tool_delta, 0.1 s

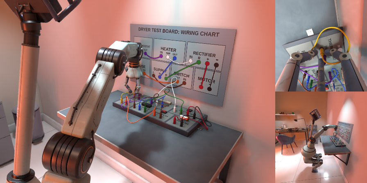R -16 433 1119, 0 100 -1, 100 0 4, 22, tips 0 -19 147, 17 10 146, -17 10 146. Base. Camera 505, 0 36 93, 100 -1 0

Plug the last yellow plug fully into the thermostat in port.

R500500500500500500499t500503500i498499500m502499500
